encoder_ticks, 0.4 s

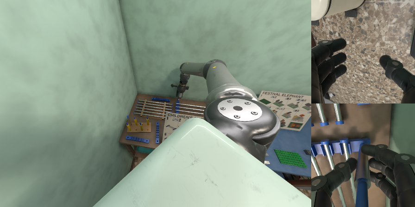R joints 68 62 -105 46 -57 16 131, 460 -662 883, 1 0 -100, 62 -78 0, 15, tips 0 -17 145, 23 6 144, 0 16 144, -23 6 144. L joints -7 12 -124 26 -12 -21 -107, -193 315 524, -32 25 -91, 50 -77 -39, 50, tips 0 34 145, 23 -33 147, 0 -33 147, -23 -33 147. Torso joints 895. Base. Head -41 52. Camera 109 -53 1615, 47 -41 -79, -66 -75 0
2821,2757,853,2573,1405,2225,3541,15,0,-17,145,23,6,144,0,16,144,-23,6,144,1966,2184,641,2342,1907,1807,829,50,0,34,145,23,-33,147,0,-33,147,-23,-33,147,895,0,0,2048,1577,2635

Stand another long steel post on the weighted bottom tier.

2792,2731,853,2532,1427,2241,3539,31,0,-24,145,23,21,146,0,25,146,-23,21,146,1967,2185,641,2345,1907,1805,829,50,0,35,145,23,-33,147,0,-33,147,-23,-33,147,895,0,0,2048,1578,2635
